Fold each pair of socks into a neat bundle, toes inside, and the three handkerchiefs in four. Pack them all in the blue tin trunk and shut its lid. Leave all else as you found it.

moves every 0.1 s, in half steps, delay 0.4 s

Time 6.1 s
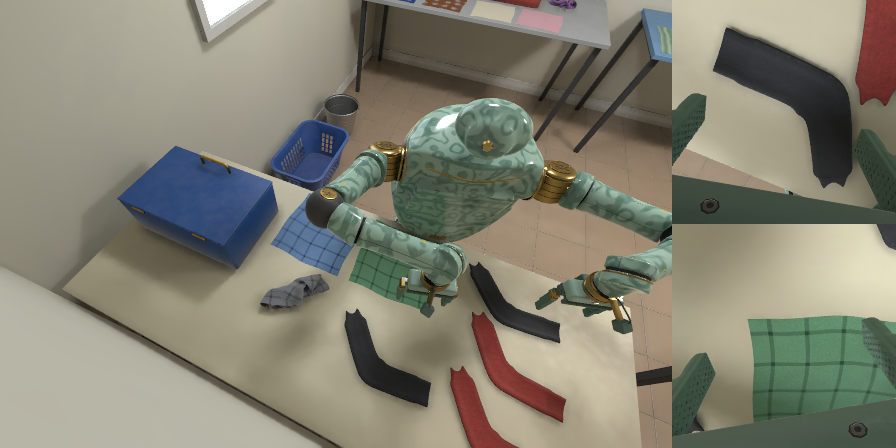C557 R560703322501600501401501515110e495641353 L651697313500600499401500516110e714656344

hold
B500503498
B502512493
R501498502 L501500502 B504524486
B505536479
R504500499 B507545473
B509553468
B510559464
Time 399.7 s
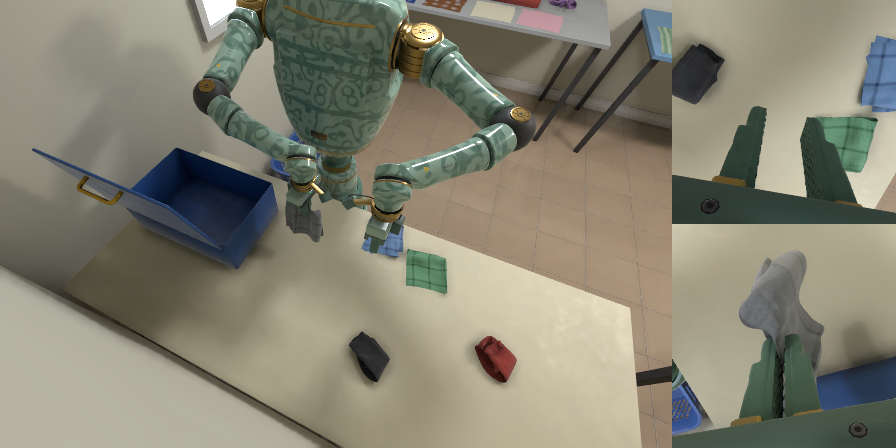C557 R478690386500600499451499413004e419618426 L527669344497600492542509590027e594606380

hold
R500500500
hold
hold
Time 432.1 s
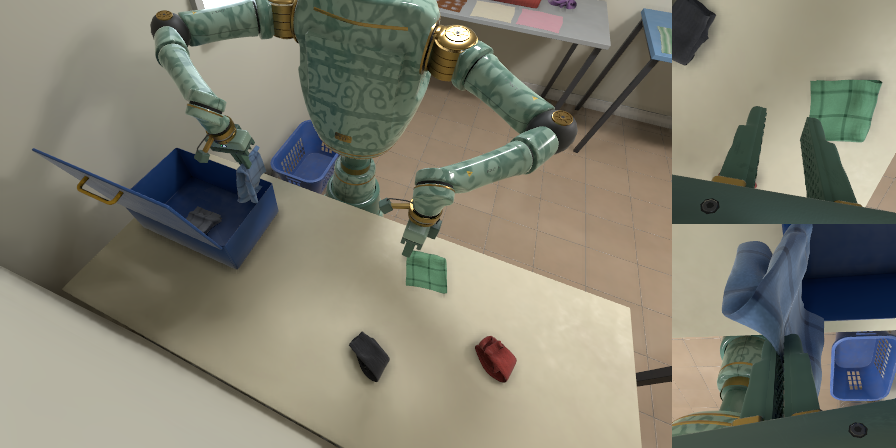C557 R435662407520597514407515534003e392597464 L548669342497600492542509590027e614606377

R474550512498506494500
R483550508498504494500
R492548503499504496500
R498544501
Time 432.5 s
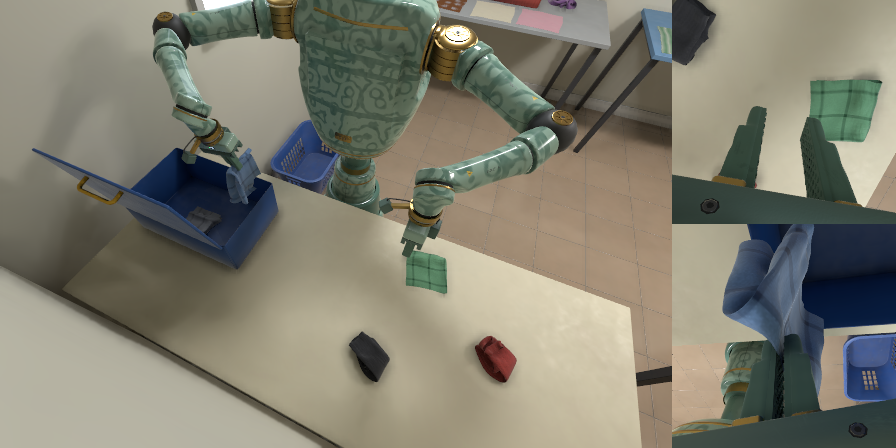C557 R428669410525596511409519538003e390601470 L548669342497600492542509590027e614606377

R500542500499502498500
R503544500498500497500
R503544500
R502542499499500498500
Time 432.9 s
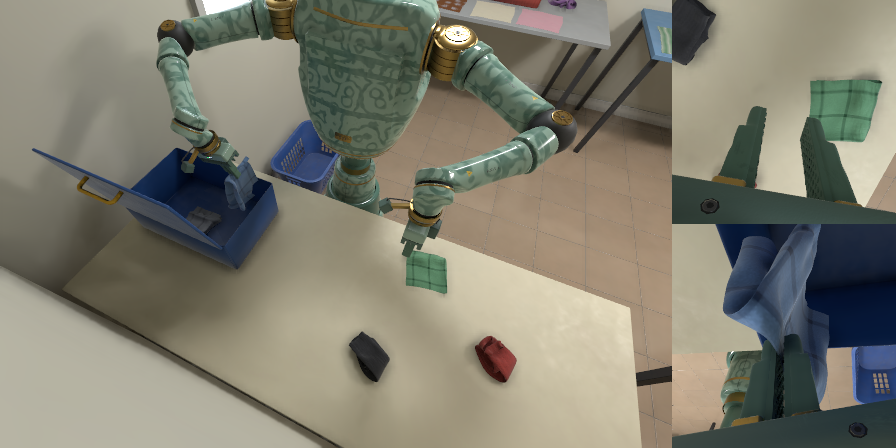C557 R425679412529595510412522541003e389607473 L548669342497600492542509590027e614606377

R502542499
R503544500499500498500
R504544499
R503534500
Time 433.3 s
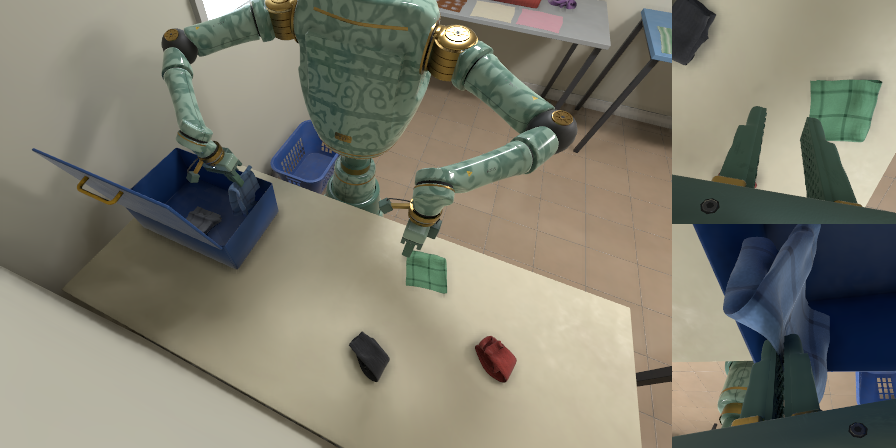C557 R425689412530595509412524541003e390612472 L547669342497600492542509590027e614606377

R503522500499500498500
R503510500
hold
hold
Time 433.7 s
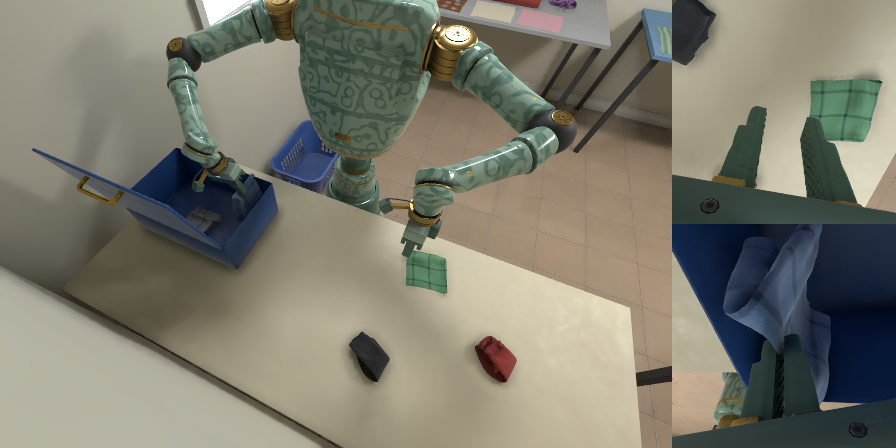C557 R426699411531595509412525541003e392618471 L547669342497600492542509590027e614606377

hold
hold
hold
hold
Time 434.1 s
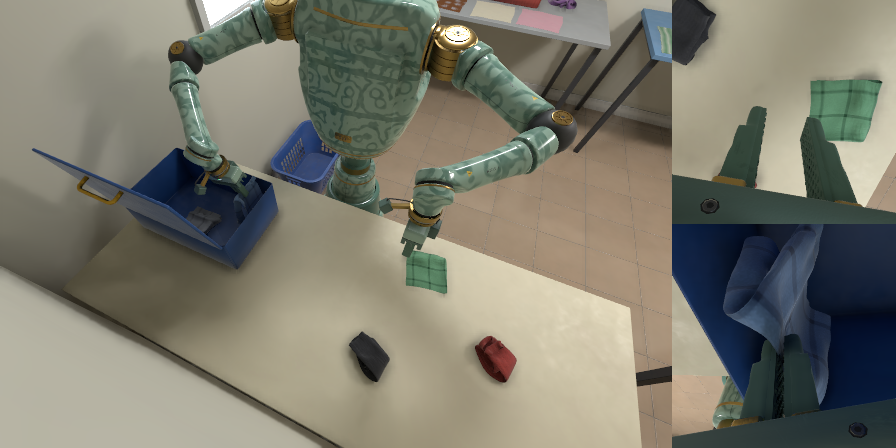C557 R426700411532594508412526540003e392619471 L548669342497600492542509590027e614606377

R500504500
R500510500
R503518500
R503520500
R501522502
R498520501
R496520501
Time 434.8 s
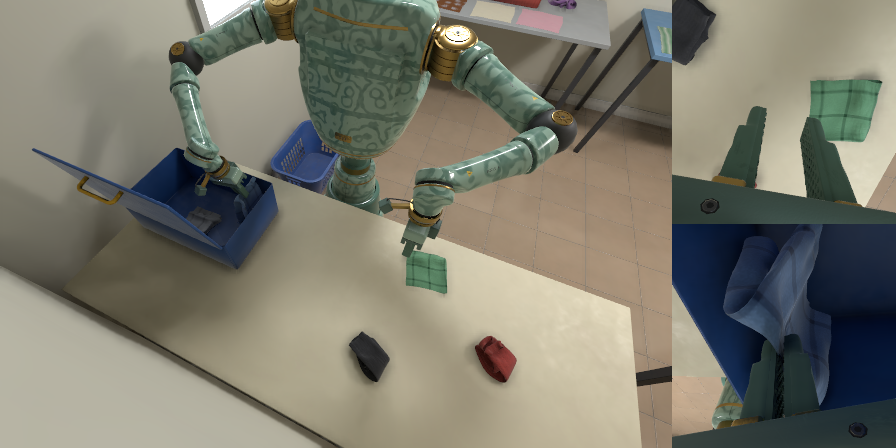C557 R426702411532594508412526540003e392619470 L548669342497600492542509590027e614606377

R492518503
R483516508
R474516512
R468516515499502498500
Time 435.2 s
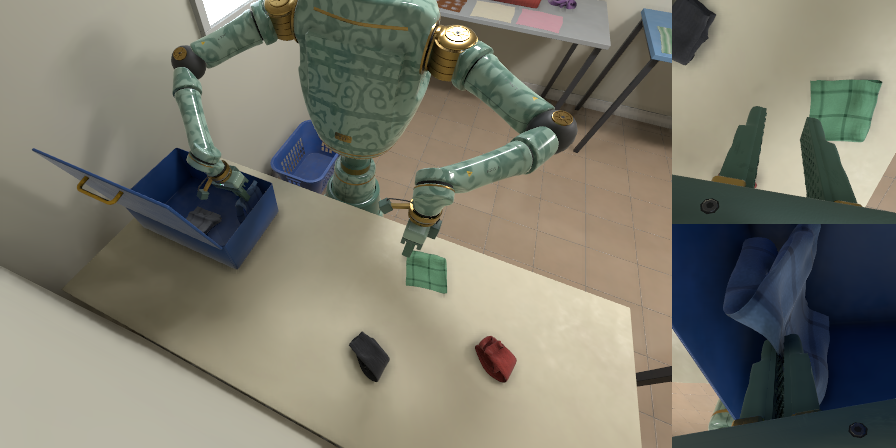C557 R426707411532594509412526540003e393622469 L548669342497600492542509590027e614606377

R467516516
R464516515499500498500
R464518515
R468520515
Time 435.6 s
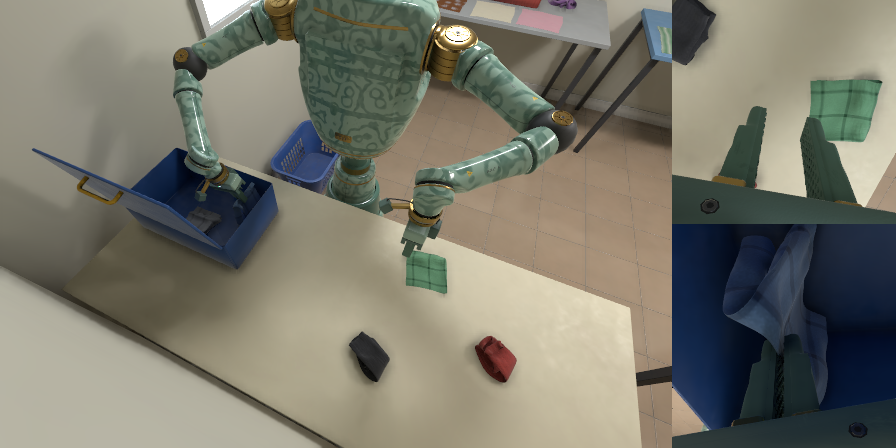C557 R421711413532594508413527541003e393624472 L548669342497600492542509590027e614606377

R471520512
R473522511
R476524511499500498500
R479526509
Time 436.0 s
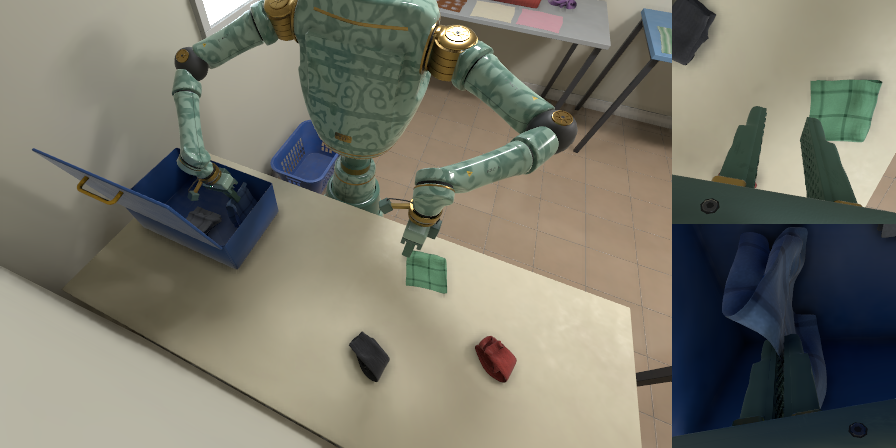C557 R414714417533594508413528540003e393625474 L548669342497600492542509590027e614606377

R479528509
R479526506
R481526508499500498500
R482526509
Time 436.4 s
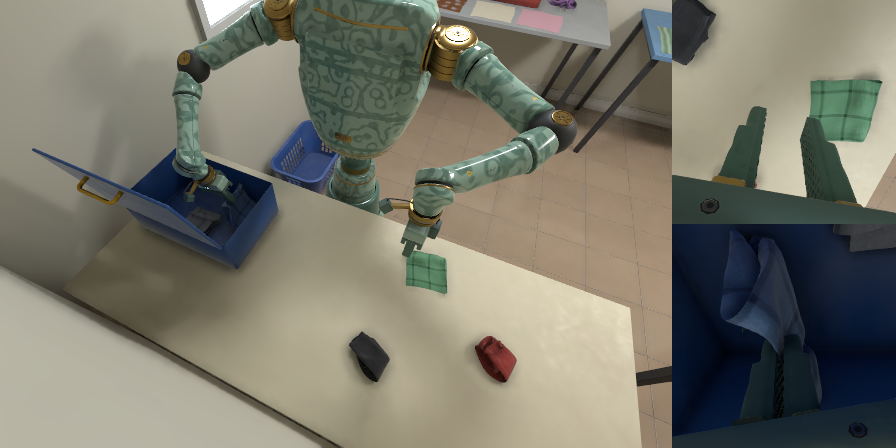C557 R409719419534594507413528540003e393627475 L548669342497600492542509590027e614606377

R483526508
R487524505
R487524505
R489524506499500498500
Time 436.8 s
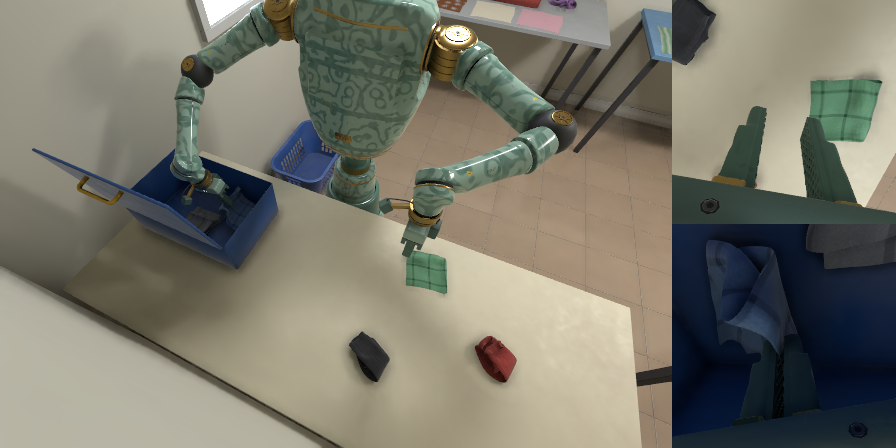C557 R405725420535593507413529540003e395630474 L548669342497600492542509590027e614606377

R489522506
R489522506
R490520503
R494516502
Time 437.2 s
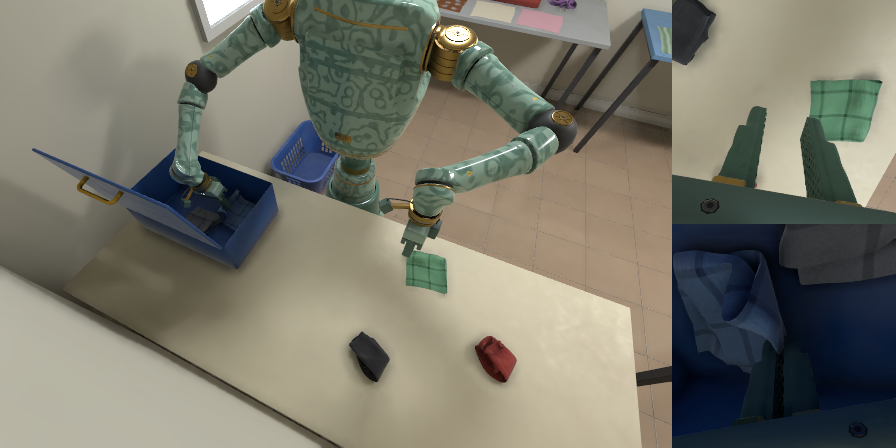C557 R402731422536593507413530540003e398635473 L548669342497600492542509590027e614606377

R497512502
hold
hold
hold
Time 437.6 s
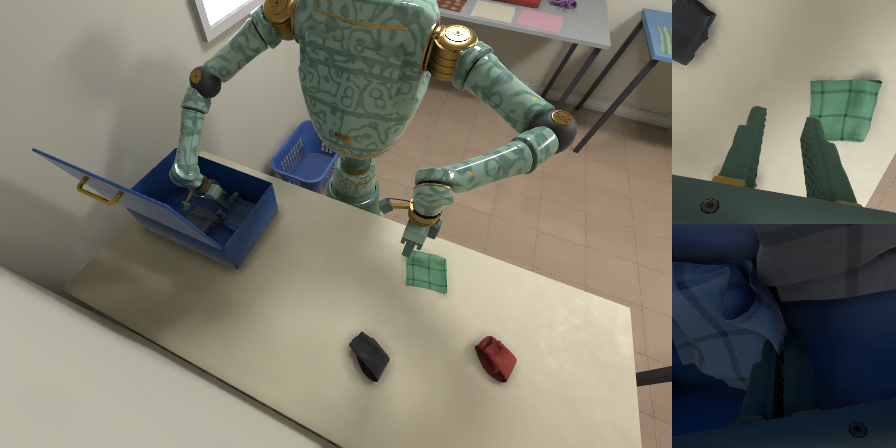C557 R400735422536593506414531540003e399637472 L548669342497600492542509590027e614606377

R497500500499500498529
R494500502
R492498503
R489498506
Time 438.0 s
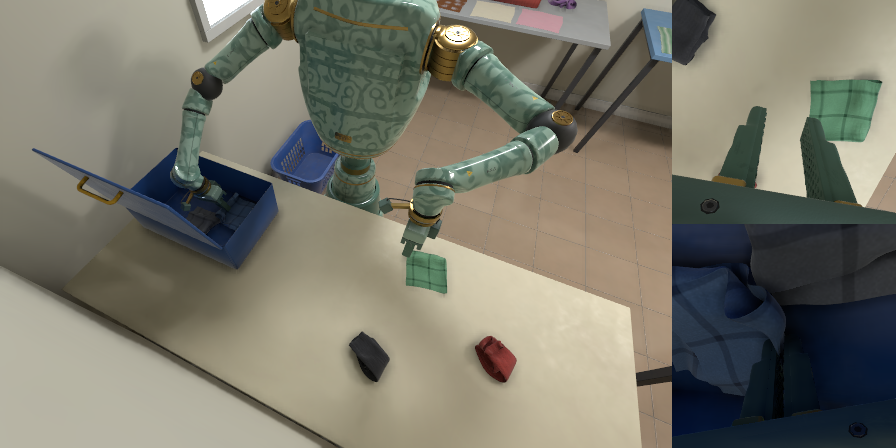C557 R400736423536593506414531540003e400638471 L548669342497600492542509590027e614606377

R488498507499500498500
R488498507
R485498509
R480498510
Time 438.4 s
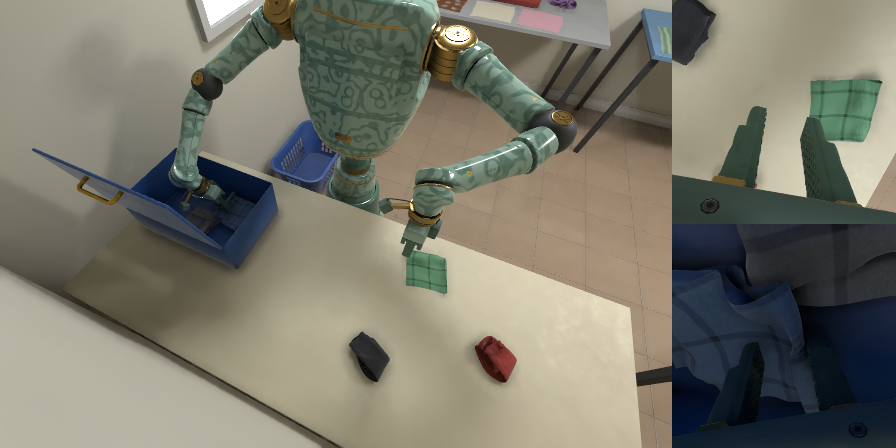C557 R398736423536593506414531540032e400639471 L548669342497600492542509590027e614606377

R479498512
R480500510
R480500510
R481496508
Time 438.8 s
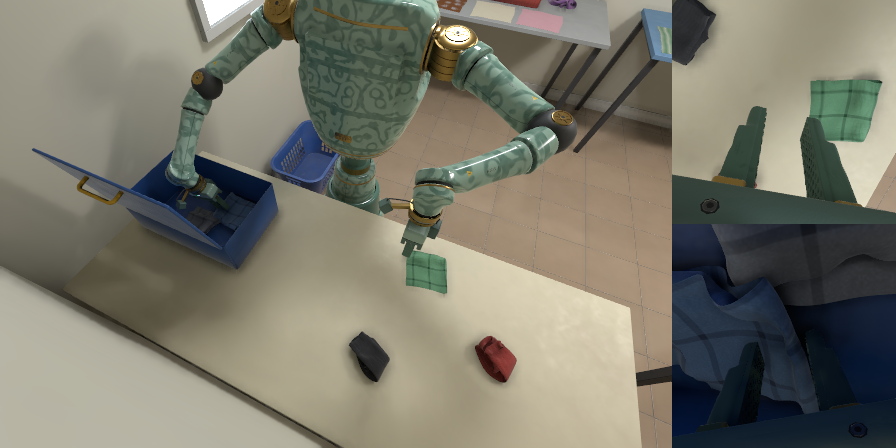C557 R395736425537593505414532540032e400639472 L548669342497600492542509590027e614606377

R482488506504500505500
R484476502505500509500
R487462503505500513500e472460517
R490450500505500513500e469450522
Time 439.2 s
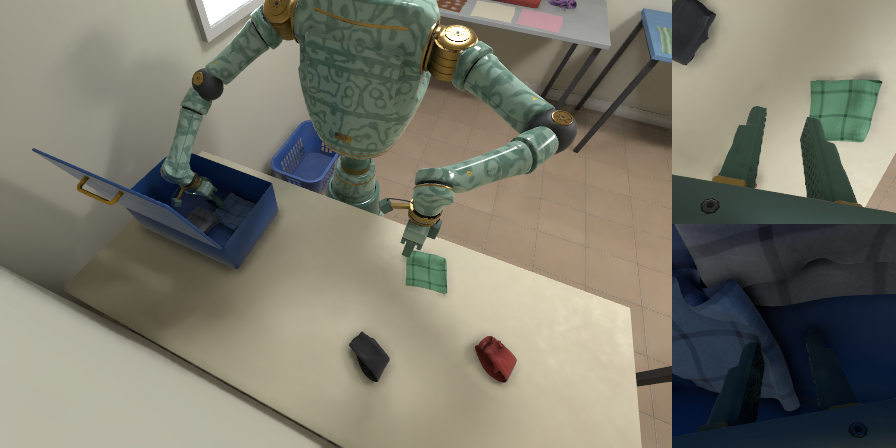C557 R390735427537593505414532539032e401639472 L548669342497600492542509590027e614606377

R497442500504498515500
R505438496501496514500
R512434493498494514500
R518432491498492514500
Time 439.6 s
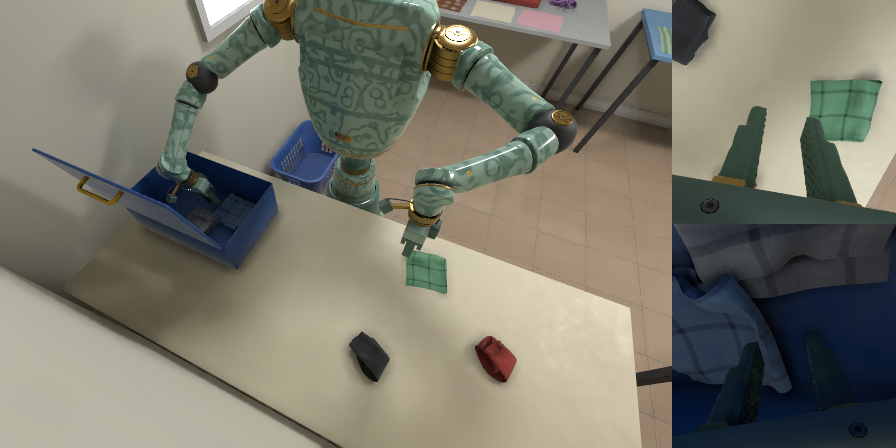C557 R387728427529595509412523541032e396632475 L547669342497600492542509590027e614606377

R524430492500494513500
R527430492500492513500
R528434493499486511500
R529438495496478508500
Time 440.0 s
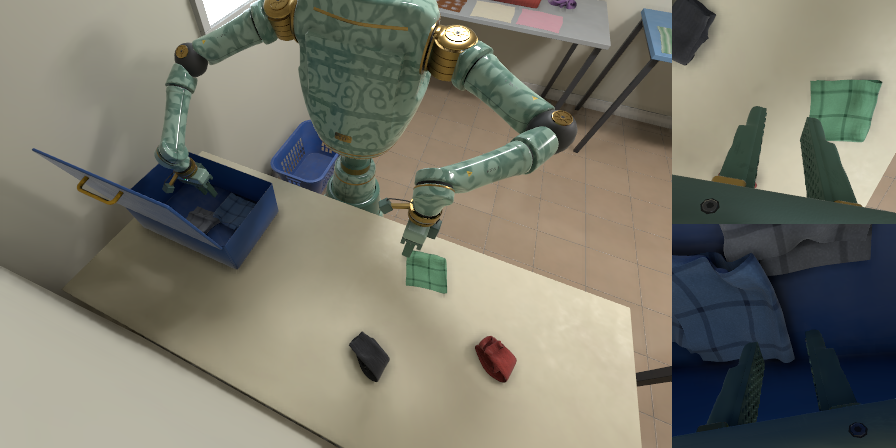C557 R389716426520598509408515538032e391624480 L547669342497600492542508590027e614606377

R533440497495474506500
R537442499495472506500
R540444499495472506500
R541446501497472505500
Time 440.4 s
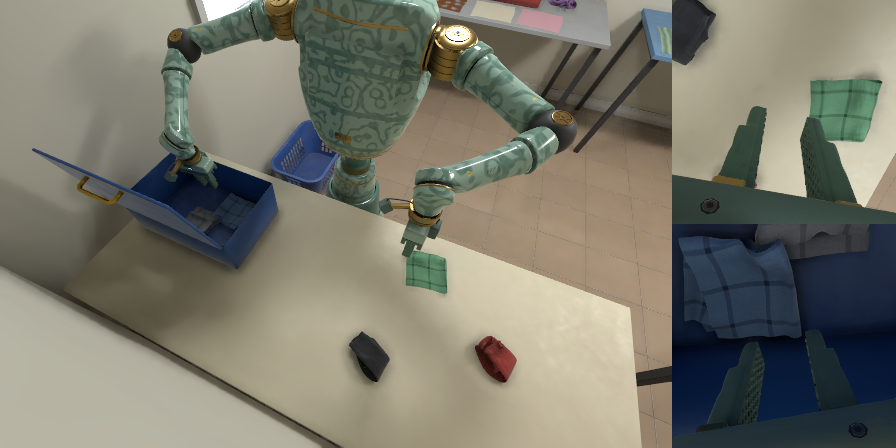C557 R394702424509599509405506530032e388616484 L548669342497600492542508590027e614606377

R536458500498478504500
R526470500497486502500
R514486502498492501500
hold
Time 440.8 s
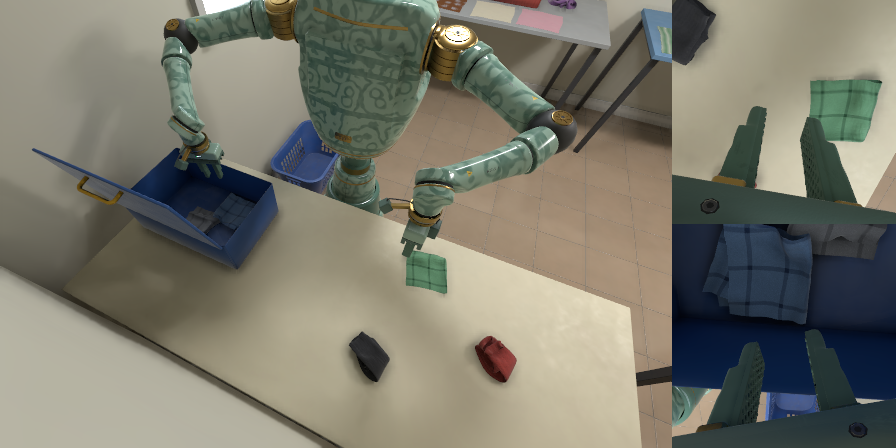C557 R402690424502600506400502509032e387611487 L548669342497600492542508590027e614606377

R501500502
hold
R500500500500502500510
R500500497502508499500
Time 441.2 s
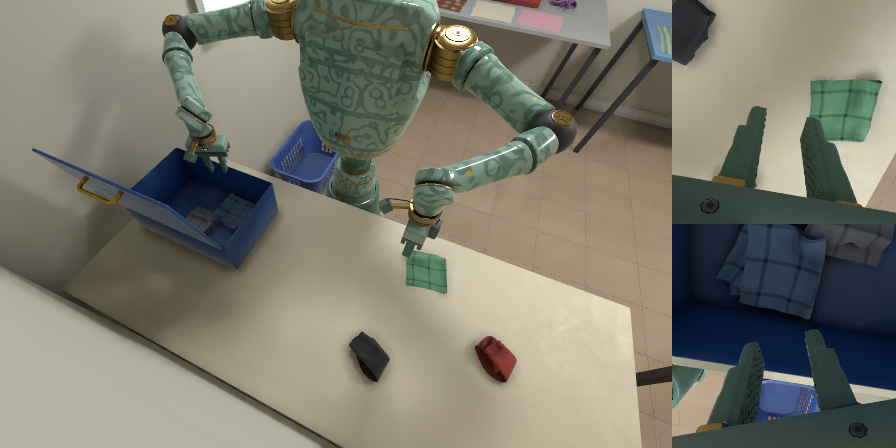C557 R406685424500600505400500499032e386609488 L548669342497600492542509590027e614606377

R502502493506514498500
R503506490510520497500
R506508488512526496500e504494466
R507510489512528496500e505498468
R507512489512528496500e507504469
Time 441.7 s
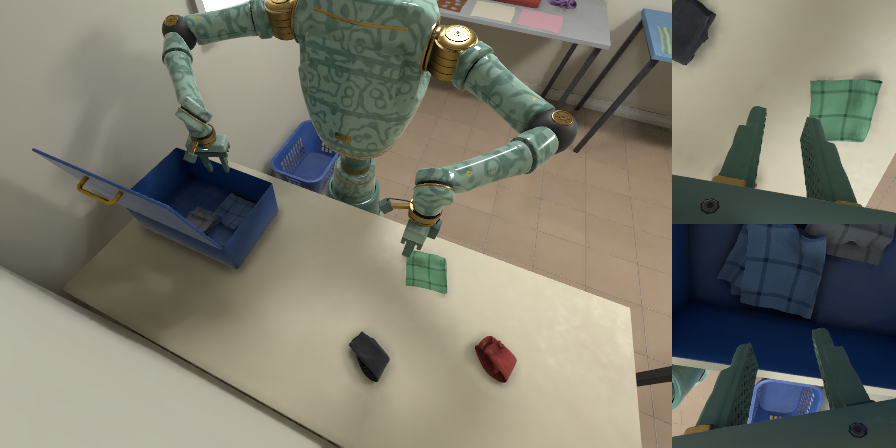C557 R406685423501600506400501503042e387609486 L548669342497600492542509590027e614606377

R508516491512530496500e508508471
R508518491510530497500e508508474
R509520493510530497500e509508475
R511522494512528496500
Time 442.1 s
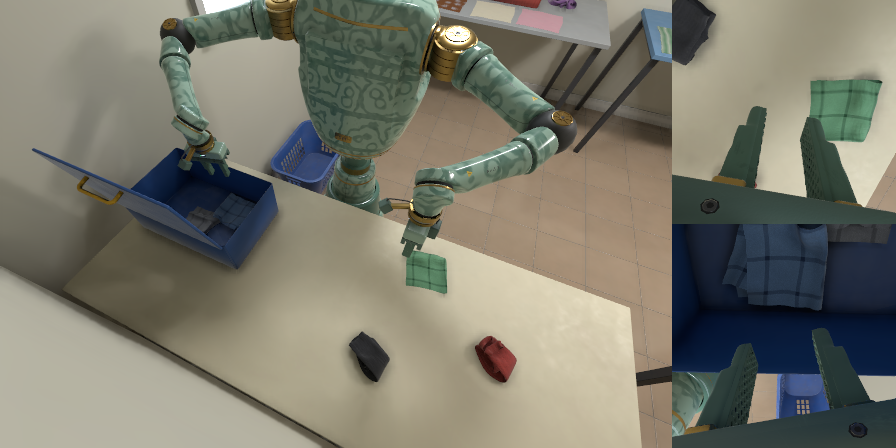C557 R407686421505599513402502519042e387609480 L548669342497600492542508590027e614606377

R510522497511528494500
R510524497511528494500
R512524499512528496500
R513526500512528496500
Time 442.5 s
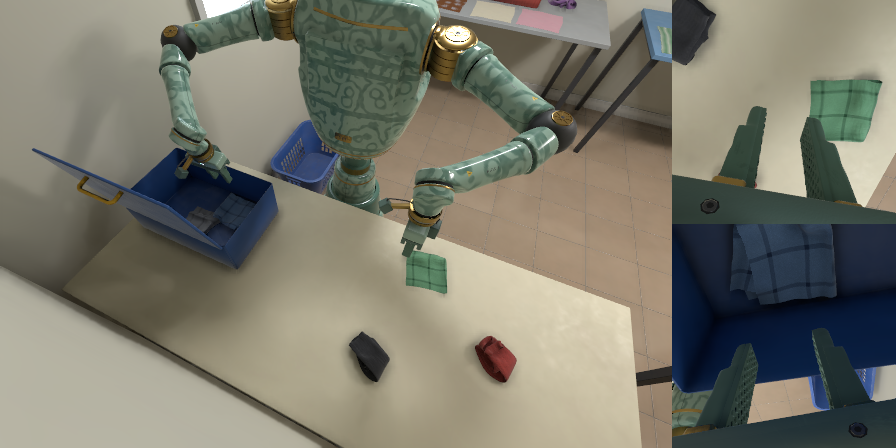C557 R409691419512597521410502543042e390611473 L548669342497600492542509590027e614606377

R513528500511528491500
R514532502510528487500
R518536504510526487500
R519540505510526487500
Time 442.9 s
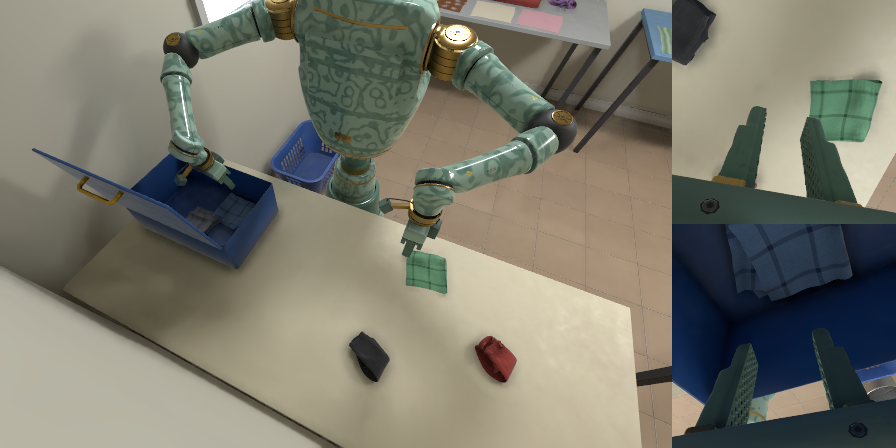C557 R411696418519595525419501559042e391614470 L547669342497600492542509590027e614606377

R518544504509526485500
R516546505510526484500
R518546506512526486500
R518544506510524487500
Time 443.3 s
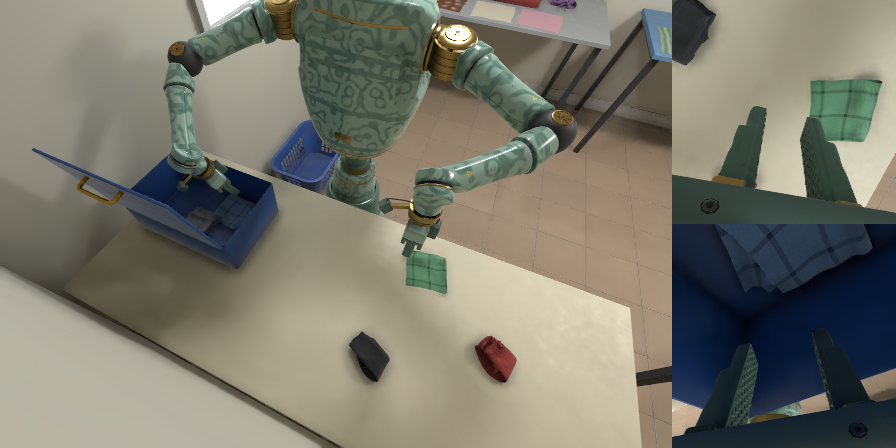C557 R415702419532591528432501574042e393618467 L547669342497600492542509590027e614606377

R515542503507520489500
R512538503505516491500
R511536504505510494500
R509536505502506496500
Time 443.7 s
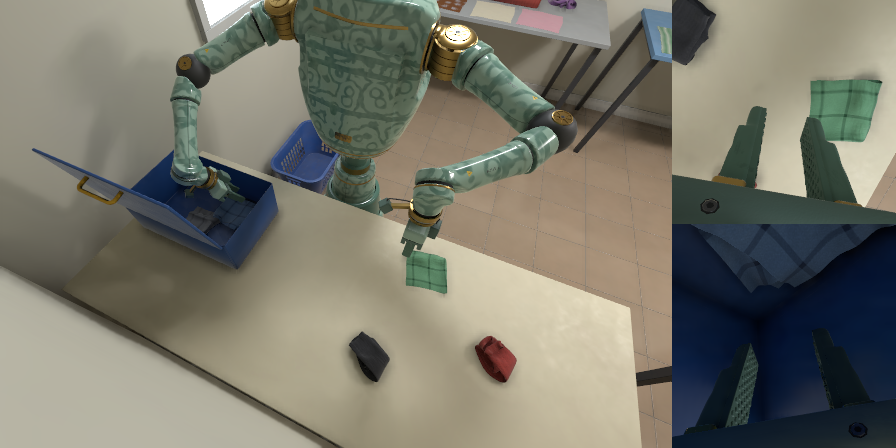C557 R419713420549583527450501587042e398628464 L547669342497600492542509590027e614606377

R510534503500506497500
R510532503502506496500
R507526502
R504518502500502497500
